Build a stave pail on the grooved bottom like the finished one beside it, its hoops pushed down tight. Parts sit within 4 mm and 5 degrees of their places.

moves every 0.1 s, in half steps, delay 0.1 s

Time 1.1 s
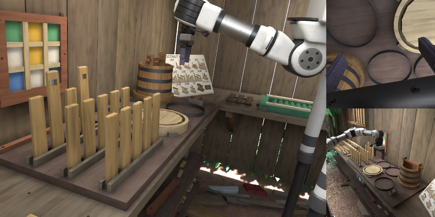C516 R521536557501600500473500404110e514484468

hold
B505500499
B518501495
B535502490
B547502487
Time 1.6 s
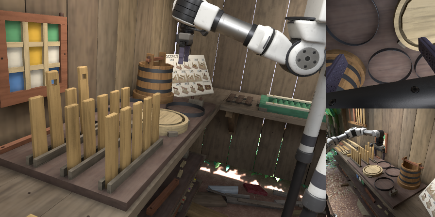C516 R517536561500600500472500404110e508484471

B551502486
B547502487
B535501490
B517501495
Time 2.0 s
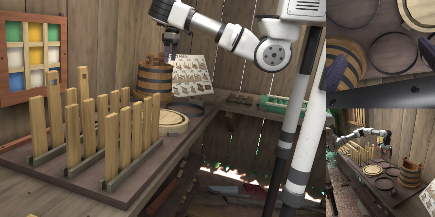C516 R502537571501600500469500405110e490484481

hold
hold
hold
hold
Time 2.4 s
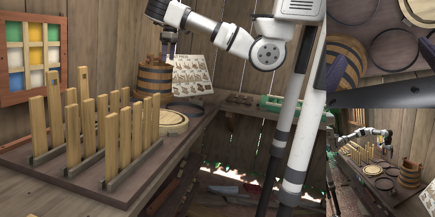C516 R503536571500600500468500405110e490484482

hold
hold
hold
hold
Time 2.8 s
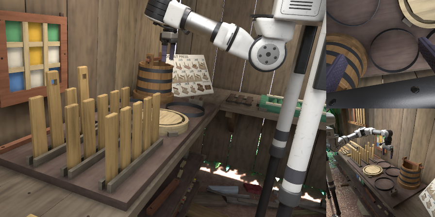C516 R502536571501600500468500405110e490484482

R490502479500490500460
R483502452500480500460
R472504423498468500460
R463506406498460500500
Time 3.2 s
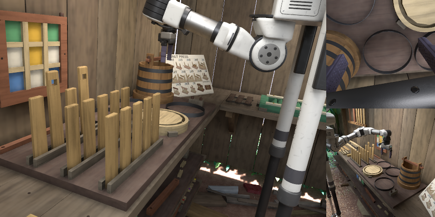C516 R499537562500600500481500402095e488483473

R456506393498454500460
R455506387498452500460
R455508385496452500465
R455508385496452500500
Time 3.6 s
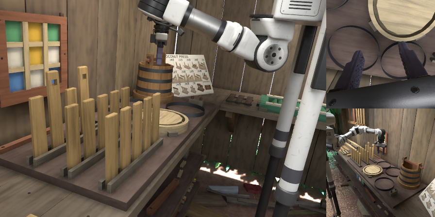C516 R490538539501600499515499401039e487481450

R455508387496452500500
R455506387498450500500
R457506385498450500500
R457506385498452498500
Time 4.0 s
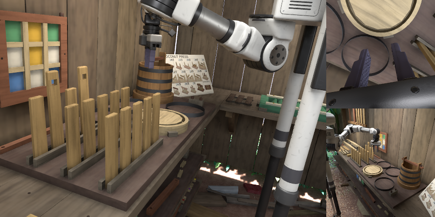C516 R481540515501600498550498413033e492480427

R455506387496452498500
R455508387496452498500
R457508389498452500500
R460508394498454500500e549494431
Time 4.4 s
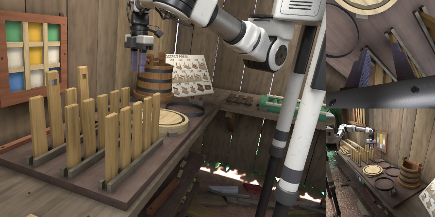C516 R471541491504600498576496436033e502481409

R469516412498458498500
R476526437498464498500
R485534464498472500500
R492536483498480500500
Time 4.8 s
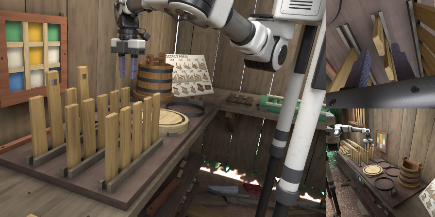C516 R466546477506600498591494458033e508481400

R496524496500490500500
R500510500
hold
hold
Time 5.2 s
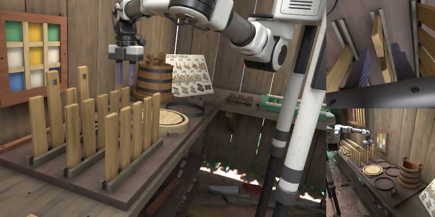C516 R466549476506600498592494462033e508483400

R500520502
R498538502500498500500
R498542502
R500532504502498502500
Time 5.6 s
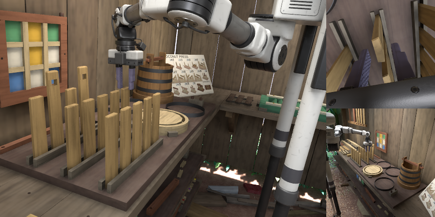C516 R466555476506600498593494463033e506485400

R500518502
hold
hold
R500500500500500500467
hold
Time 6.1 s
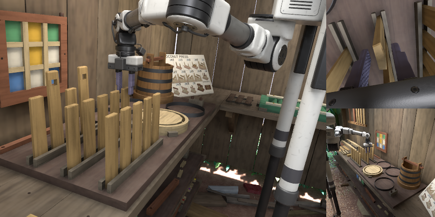C516 R466558477505600499593495464033e506486400

hold
hold
hold
hold
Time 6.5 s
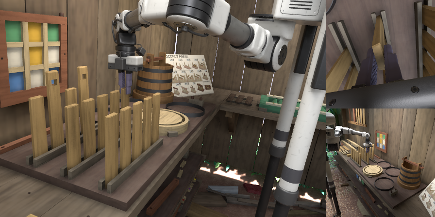C516 R466558477505600499593495464012e506486400

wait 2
R500476500
R502452502
R505428507500496500500
R513418515500492500500
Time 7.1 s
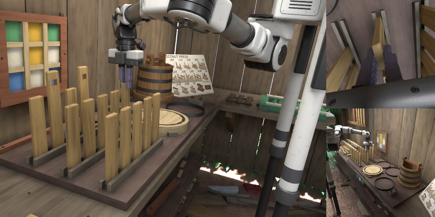C516 R466549477505600499593495465012e508482400

R527428533500484500500e497482514
R541450550498474500500e486494521
R555476568498466500500e479492532
R564490579500460500500e470502539
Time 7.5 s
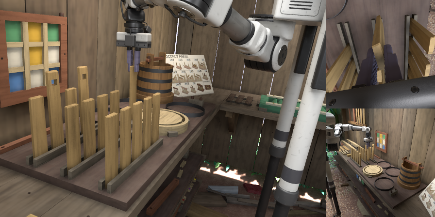C516 R474538487505600499598495481012e506479405

R570498585500456500500e465502545
R568502583500456500500e463508553
R568502583500456500500e464504555
R570500585502456500500e466500563
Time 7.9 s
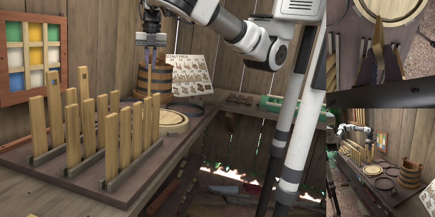C516 R488538505505600500599495513012e498480415

R570498585502454500500e463506571
R570500583502456500500e468502575
R568500581500456500500e470504581
R568500581500456500500e473504588
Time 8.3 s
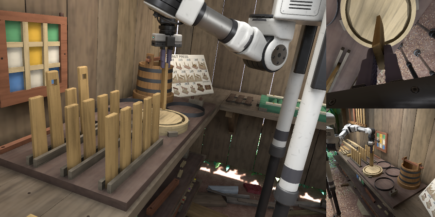C516 R503538522505600502590495543012e491480432

R561500572502460500500e482496581
R550504561502468500500e491488567
R540512546502474500500e490506555
R529522535500480500500e485528545
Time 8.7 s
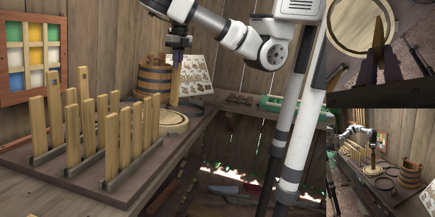C516 R514539535504600503577495564012e488479447

R516532520e487530527
R505534509e491524511
R502522500
hold
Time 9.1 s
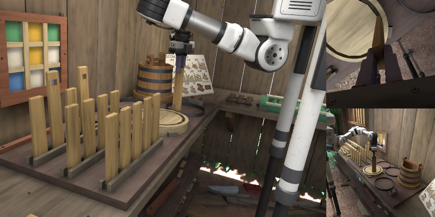C516 R516545538504600503574495567012e486484451

R500500500
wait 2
R502504498500498500500
R502508498
R502510498
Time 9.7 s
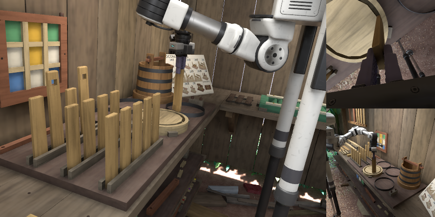C516 R517545538504600503573495568012e486485451

R502510498
R502510498
R500512498
R500512500
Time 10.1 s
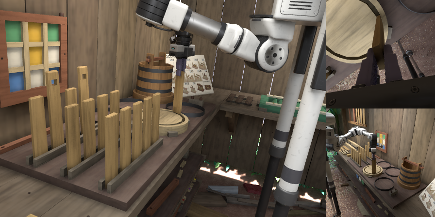C516 R517548538504600503573495568012e486486451

R500510500
R500510500
R500510500
R500512500
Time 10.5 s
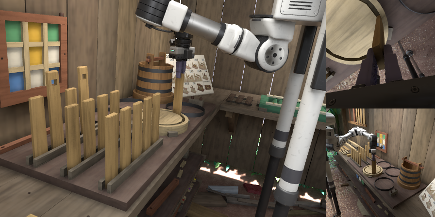C516 R517550538504600503573495568012e485487451

R502512500
R502512498
R500510498
R500510500
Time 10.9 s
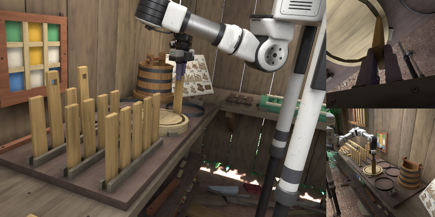C516 R517553537504600503573495568012e485488451

R500510500
hold
R500502500
hold
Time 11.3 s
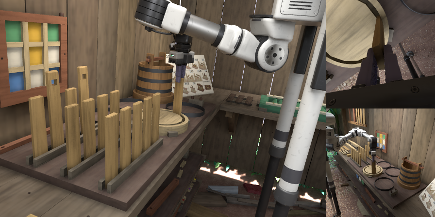C516 R517554537504600503573495568012e485488451

hold
R500500500500500500521
hold
hold
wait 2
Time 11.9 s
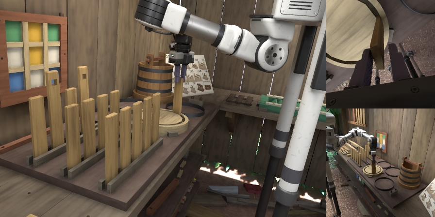C516 R517554537504600503573495568033e485488451

hold
hold
hold
R500488500
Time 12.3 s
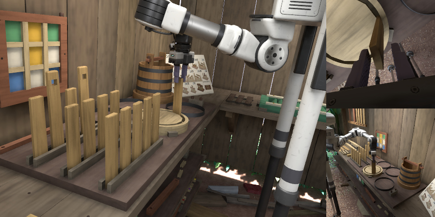C516 R517554537504600503573495568033e485488451

R500466500
R491450493500506500500
R480448484500514500500
R459456470500520498500
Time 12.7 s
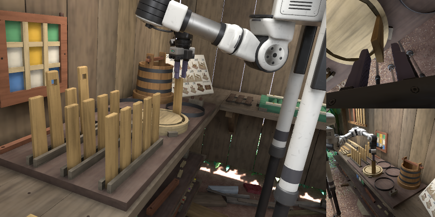C516 R516547537504600503575495566033e486485448

R436470453500526498500
R418478439500530498500
R408482432500530500500
R405482430500532500500
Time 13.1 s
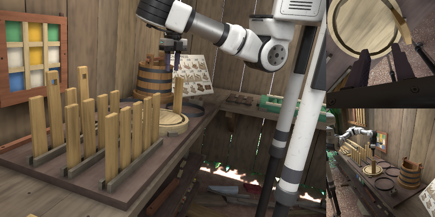C516 R502540526505600503586494550033e488488433

R405482430500532500500
R405482430500532498500
R405482430498532498500
R405482430498534500500e518496462
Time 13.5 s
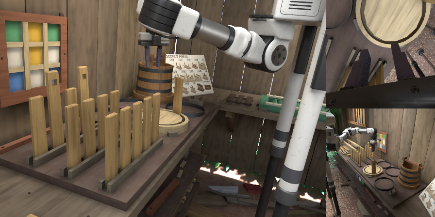C516 R484537513506600503595493532033e491491423

R405480430500534500500e519482468
R405480430500532500500e514486477
R405480430500532500500e516474483
R405482430500532500500e511474493
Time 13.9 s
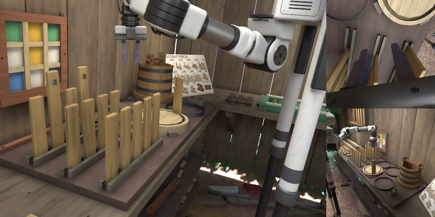C516 R462533497508600501600492506033e495488416

R405480430500532500500
R406482432498534500500
R408484434498532500500
R419490442500530500500e496482518
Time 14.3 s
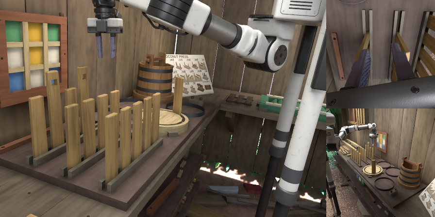C516 R442529482508600499598491482033e495487417

R436502453500526500500e501478514
R457514470498522502500e497496510
R477530486498516502500
R490530495500510500500
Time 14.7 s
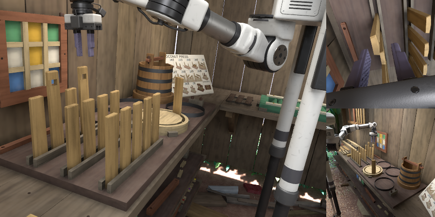C516 R430530473508600497593491466033e494486419

R498516498
hold
hold
hold
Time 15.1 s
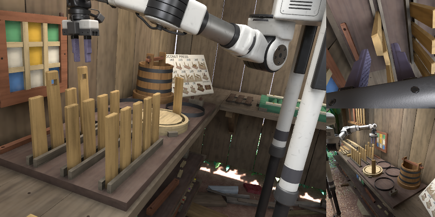C516 R429533472508600497592491463033e494487418

R500522502
R500544504
R500550502500500502500
R500540502
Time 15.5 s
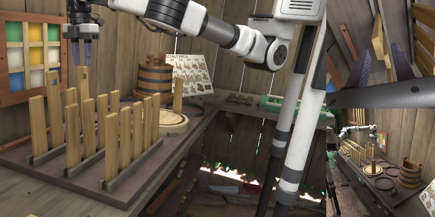C516 R429539473508600497592491463033e493490417

R500522502
hold
hold
R500500500500500500467
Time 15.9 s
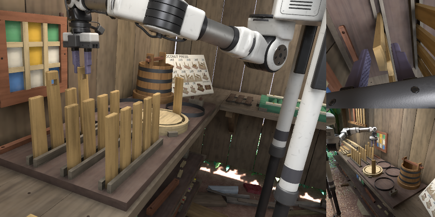C516 R429543473507600497593492463033e493491417

hold
hold
hold
hold
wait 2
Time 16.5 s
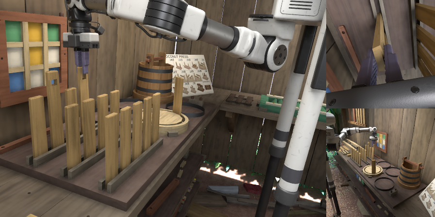C516 R429543473507600497593492463012e493492417

hold
R500476500
R502450500
R509426507500496500500
R519418514502490500500
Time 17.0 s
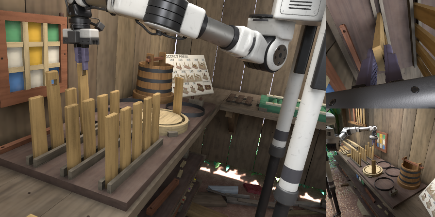C516 R429536473507600497593492463012e494487418

R535428528500480502500
R554450544500470504500
R570476559500462504500
R580492566502456502500
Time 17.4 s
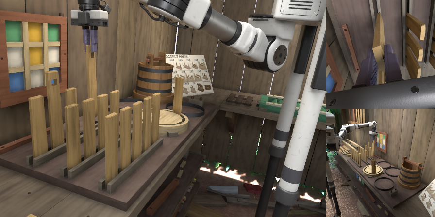C516 R436524479506600498597494476012e496481418

R581500570502452500500
R581500574500452500500
R583500577500452500500
R583500577500452500500e496488520
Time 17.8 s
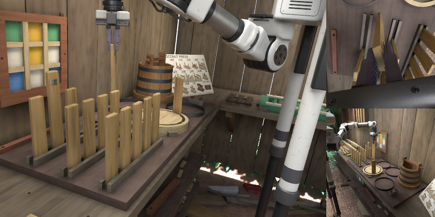C516 R455523496505600500599495513012e498475419

R583500575502450500500e489498525
R581500574502450500500e483508530
R581500574500452500500e480508536
R581500574500452498500e477510546
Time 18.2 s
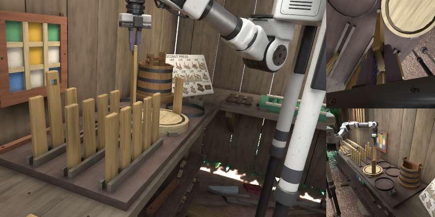C516 R472523511504600502588495547012e495475426

R581500574500452500500e479506550
R581500572502452500500e484498555
R581498574502452500500e484500563
R581498572500454500500e485498569
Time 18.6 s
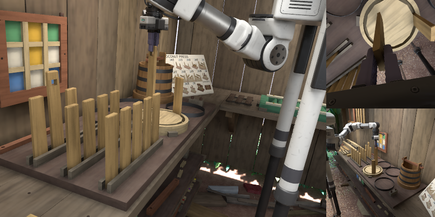C516 R490523527503600504567495574012e491476437

R572500566500458500500e485508569
R561504554500464500500e490506559
R546512543502472500500e493504546
R535522532502480500500e499496532
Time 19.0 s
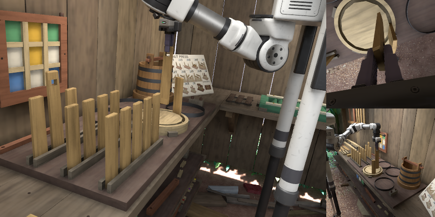C516 R504523540502600504544495590012e489476450

R520532518500488498500e498502518
R507534507e495512508
R500522502
R500508500
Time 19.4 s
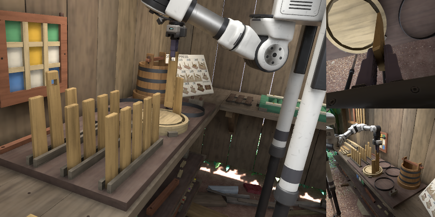C516 R508530543502600504537495593012e488478453

hold
hold
hold
R500504498
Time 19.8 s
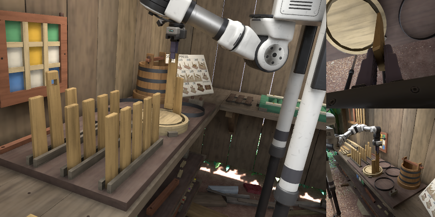C516 R508530543502600504537495593012e488478453

R500508498
R500510498
R502510498
R502510498
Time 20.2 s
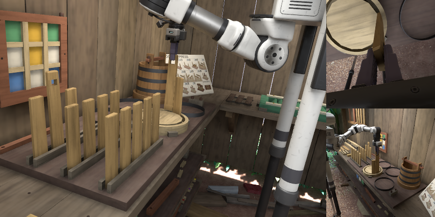C516 R508532543502600504537495593012e488478453

R502510500
R502510500
R502512500
R500512500
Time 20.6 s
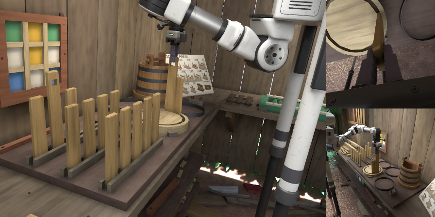C516 R508534543502600505537495593012e488479453

R500510500
R500508500
R500510500
R500510498
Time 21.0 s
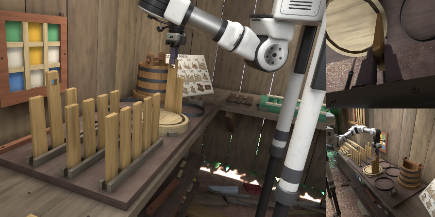C516 R508537543502600504537495593012e487480453

R500510498
R500510500
R502512500
R502512500
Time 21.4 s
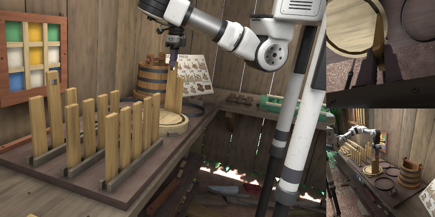C516 R508539543502600505537495593012e487481452

R500510500
hold
hold
R500500500
hold
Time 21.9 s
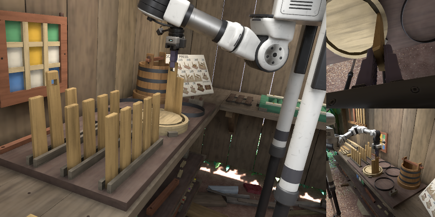C516 R508539543502600505537495593012e487482453

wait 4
R500500500500500500521
hold
hold
hold
